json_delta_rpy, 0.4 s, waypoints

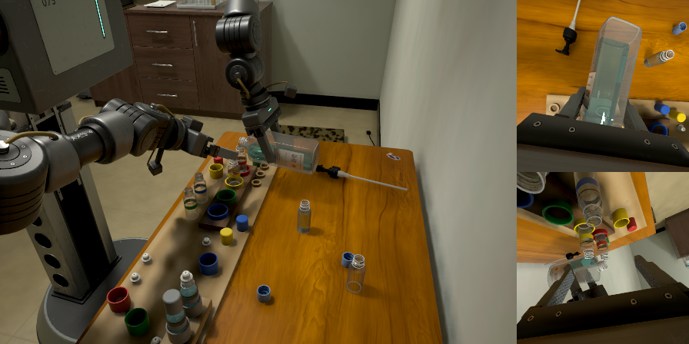R 446 -7 141, 33 75 -57, -91 41 0, 110. L 577 61 112, 36 -4 -93, -10 -99 0, 59. Base. Camera 794 -728 590, -26 79 -55, 95 31 -2

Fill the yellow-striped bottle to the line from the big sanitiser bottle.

{"right": {"position": {"x": -0.2, "y": 0.0, "z": 0.1}}, "left": {"position": {"x": -0.4, "y": -0.1, "z": 0.9}, "rotation": {"roll": 0.0, "pitch": -0.1, "yaw": 0.0}, "grip": 0.48}}
